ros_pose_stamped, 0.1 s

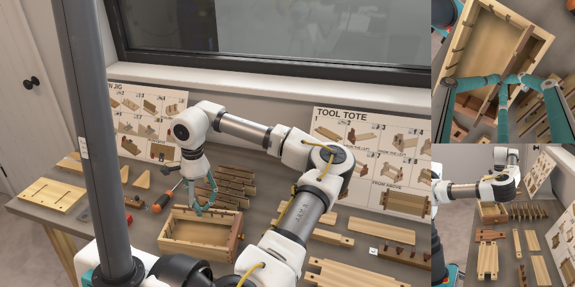R 429 78 84, -3 -1 -100, 98 17 -3, 1, tips 0 -10 199, 5 2 199, -5 2 199. Base. Camera -216 -365 831, 73 41 -55, 44 -89 -9
pose: {position: {x: 0.4287, y: 0.0775, z: 0.0836}, orientation: {x: -0.644, y: -0.765, z: 0.014, w: 0.010}}
gripper: {position: 0.0007}
thumb: {thumb_x: 0.0000, thumb_y: -0.0100, thumb_z: 0.1989}
index: {index_x: 0.0046, index_y: 0.0020, index_z: 0.1991}
middle: {middle_x: -0.0045, middle_y: 0.0025, middle_z: 0.1992}
base: {forward: 0.0000, left: 0.0000, turn_left: 0.000}

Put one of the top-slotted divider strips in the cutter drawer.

pose: {position: {x: 0.4288, y: 0.0776, z: 0.0747}, orientation: {x: -0.644, y: -0.765, z: 0.014, w: 0.010}}
gripper: {position: 0.0000}
thumb: {thumb_x: 0.0000, thumb_y: 0.0025, thumb_z: 0.1946}
index: {index_x: -0.0055, index_y: -0.0096, index_z: 0.1932}
middle: {middle_x: 0.0036, middle_y: -0.0054, middle_z: 0.1952}
